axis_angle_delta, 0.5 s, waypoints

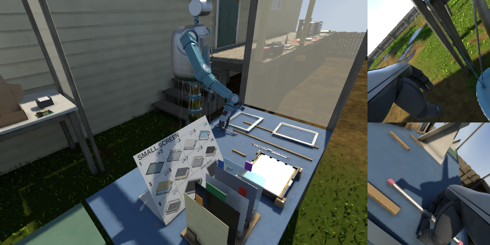R 369 -496 847, 1 0 -100, -43 -90 0, 10, tips 17 29 106, 18 64 108, 6 43 75. L 91 256 737, 0 0 -100, -98 21 0, 40, tips 15 -19 125, 21 -75 125, 4 -75 126. Base. Camera 509 -1618 1552, -32 80 -50, 94 35 -4

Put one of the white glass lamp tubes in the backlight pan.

right position: 0.0 0.0 0.0; gripper: 0.0; thumb: 0.0 0.6 0.0; index: 0.1 -1.1 -0.1; middle: 0.0 0.0 0.0
left position: 0.0 0.0 0.0; gripper: 4.1; thumb: 0.0 0.0 -0.1; index: 0.0 0.0 0.0; middle: 0.0 0.0 -0.1
base: 0.0 0.0 0.0
